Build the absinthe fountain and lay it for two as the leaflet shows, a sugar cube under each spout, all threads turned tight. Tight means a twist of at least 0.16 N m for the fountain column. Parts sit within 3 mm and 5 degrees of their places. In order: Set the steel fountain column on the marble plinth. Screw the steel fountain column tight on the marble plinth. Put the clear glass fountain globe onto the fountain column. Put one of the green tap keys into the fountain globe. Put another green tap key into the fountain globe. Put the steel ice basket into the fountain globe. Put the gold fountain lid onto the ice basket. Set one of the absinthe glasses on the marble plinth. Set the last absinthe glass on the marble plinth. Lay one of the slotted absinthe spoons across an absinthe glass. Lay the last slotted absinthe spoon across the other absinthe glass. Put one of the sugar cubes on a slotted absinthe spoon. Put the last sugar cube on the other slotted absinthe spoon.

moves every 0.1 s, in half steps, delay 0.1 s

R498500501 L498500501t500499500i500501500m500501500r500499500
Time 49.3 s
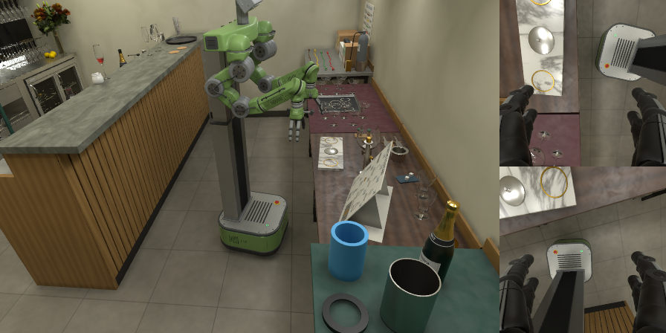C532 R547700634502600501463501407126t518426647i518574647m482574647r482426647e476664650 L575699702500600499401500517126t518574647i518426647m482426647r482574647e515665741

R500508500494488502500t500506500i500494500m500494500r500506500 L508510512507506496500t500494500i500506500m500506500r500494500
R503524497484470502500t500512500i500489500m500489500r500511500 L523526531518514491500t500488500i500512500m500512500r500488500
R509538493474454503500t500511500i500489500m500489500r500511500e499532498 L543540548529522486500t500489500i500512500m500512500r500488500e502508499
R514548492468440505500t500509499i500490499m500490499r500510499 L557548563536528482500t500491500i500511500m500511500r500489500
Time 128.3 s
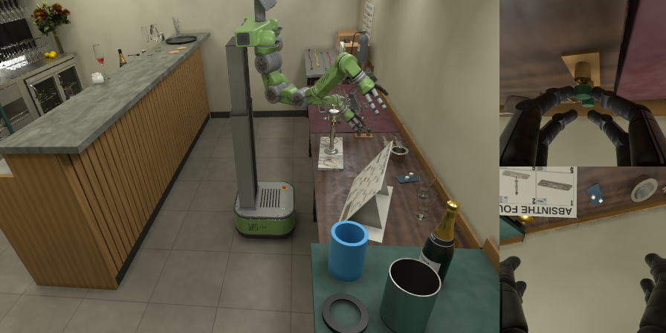C532 R638649592565571474538500593126t519413639i518587639m482587638r482413638e555657648 L663742721568567472538500592022t518519647i518481647m482486647r482514647e551692772

Lm500505500r500495500
Lm500505500r500495500
Lm500505500r500495500
Lt500498499i500502499m500502499r500498499
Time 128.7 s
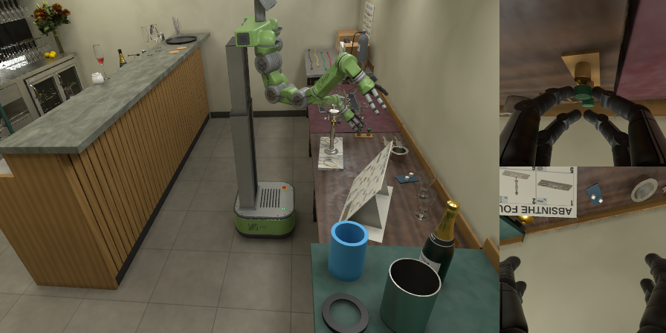C532 R638649592565571474538500593126t519413639i518587639m482587638r482413638e555657648 L663742721568567472538500592022t518519647i518480647m482492647r482508647e551692772

Lt500493498i500508498m500507497r500493497
Lt500488496i500515495m500513493r500487493
Lt500487495i500517494m500516492r500484492
Li500517494
hold
Lt500489496
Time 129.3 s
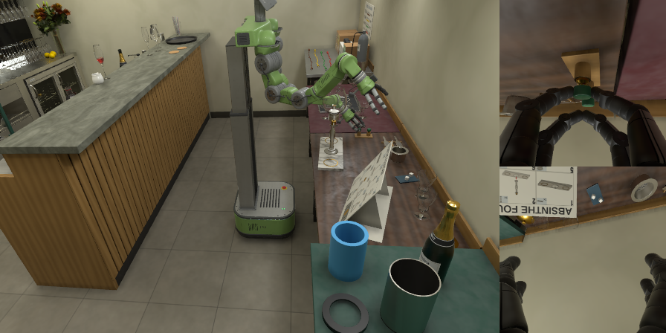C532 R638649592565571474538500593126t519413639i518587639m482587638r482413638e555657648 L663742721568567472538500592018t518516646i518482646m482495646r482505646e551692772

L498496502
L498492502
L498484502
L498476502
L498470502500502500500
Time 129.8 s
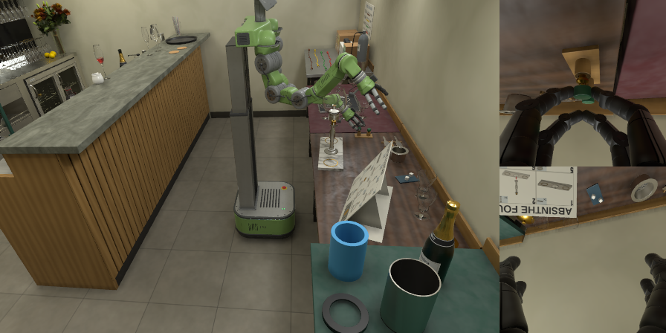C532 R638649592565571474538500593126t519413639i518587639m482587638r482413638e555657648 L663739721569567471538500592018t518516646i518482646m482495646r482505646e551692772

L498466502
L500464502
L498470502
L498482502
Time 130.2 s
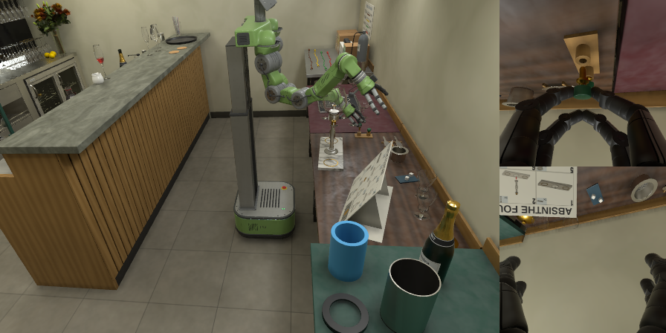C532 R638649592565571474538500593126t519413639i518587639m482587638r482413638e555657648 L663733721568567471539500592018t518516646i518482646m482495646r482505646e550691773

hold
L498496502
L498498502
hold
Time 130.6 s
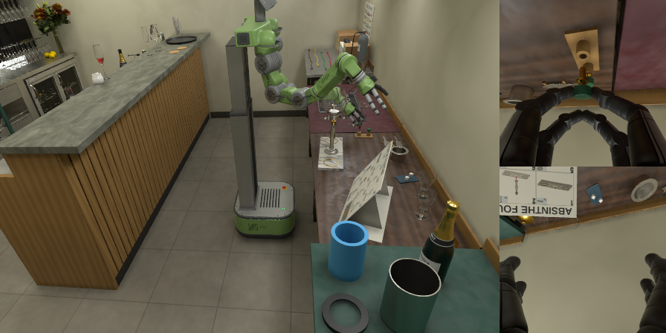C532 R638649592565571474538500593126t519413639i518587639m482587638r482413638e555657648 L663731721568567471539500592018t518516646i518482646m482495646r482505646e550691773

L490488500500506500500
L474466497500516500500
L460446492500526500500
L447432489500532500500
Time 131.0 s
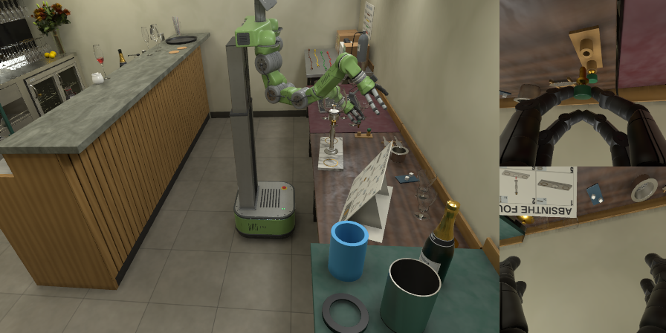C532 R639650592565571474538500593126t519413639i518587639m482587638r482413638e555657648 L659727720566567466546500589018t518516646i518482646m482495646r482505646e549691774

L441422487500538500500
L441416485500542500500e489494511
L441414485500544500500e500492506
L443412485500544500500e512488501
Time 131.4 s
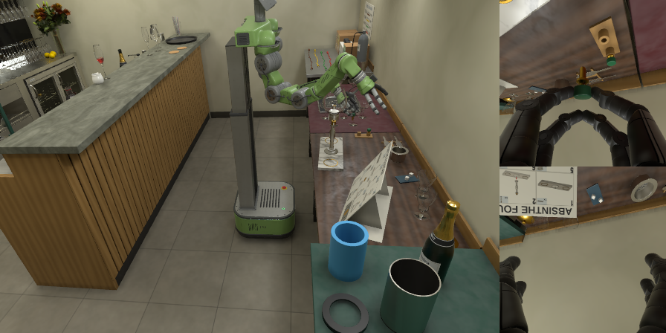C532 R638649592565571474538500593126t519413639i518587639m482587638r482413638e555657648 L647710716554567449569499573018t518516646i518482646m482495646r482505646e545689776

L445412485500546500500e522480499
L447410483500548500500
L447408483500550500500
L449410481500552502500
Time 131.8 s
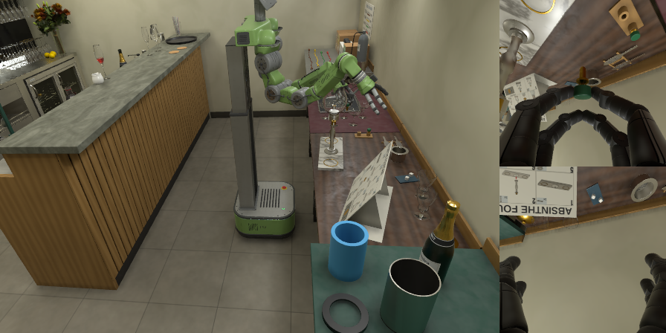C532 R638649592565571474538500593126t519413639i518587639m482587638r482413638e555656648 L635692712535567435589499546018t518516646i518482646m482495646r482505646e547686776

L445418477500554502500
L434434471500554500500
L432454469500550500500
L437474473500542500500
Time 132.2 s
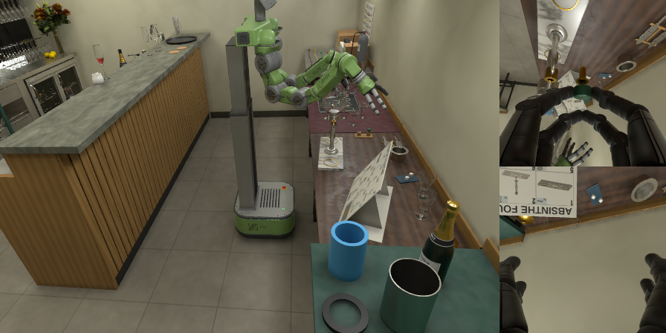C532 R639650592565571474538500593126t519413639i518587639m482587638r482413638e555656648 L622676706509567427599498510018t518516646i518482646m482495646r482505646e555678774

L447486479500532500500
L461494484500522502500
L473498489500514502500
L486500497500508500500
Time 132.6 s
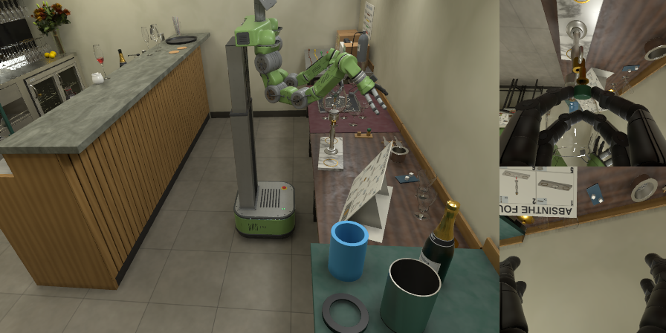C532 R638649592565571474538500593126t519413639i518587639m482587638r482413638e555656648 L612674701493568427599499489018t518516646i518482646m482495646r482505646e556674772

L492500500
L496498500500502500500
hold
hold
